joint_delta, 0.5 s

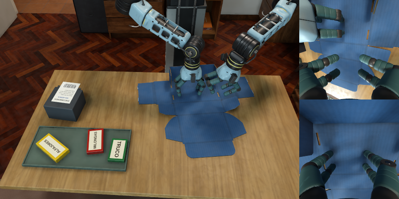R joints 78 11 -108 74 84 -67 -30, 479 -19 18, 0 0 -100, -9 100 0, 69, tips 19 -44 131, 19 41 131, -19 42 131, -19 -42 131. L joints 70 28 -83 74 85 -69 -40, 551 77 79, 4 -29 -96, -11 95 -30, 39, tips 19 28 112, 19 -28 112, -19 -28 112, -19 28 112. Torso joints 714. Base. Camera 1279 -147 802, -69 -4 -73, -3 100 -2

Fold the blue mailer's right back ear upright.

R514597553520549506391490t500509497i500492497m500492496r500509497 L545468458560452404616516t500509507i500491507m500491507r500509507
